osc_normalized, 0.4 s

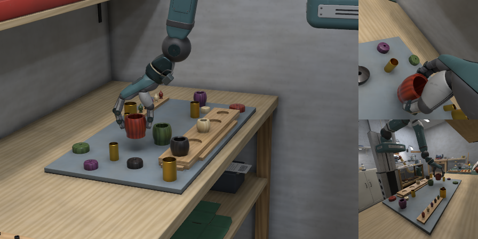R 594 134 91, 0 0 -100, 98 22 0, 54, tips 15 12 124, 24 80 126, 6 80 125. Base. Camera -90 1494 623, 36 -88 -33, -93 -37 -2

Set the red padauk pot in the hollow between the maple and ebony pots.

[-0.392, -0.147, 0.144, 0.007, 0.005, -0.029, 0.19, 0.000, 0.000, 0.000, 0.000, 0.000, 0.000, 0.000, 0.000, 0.000, 0.000, 0.000, 0.000]
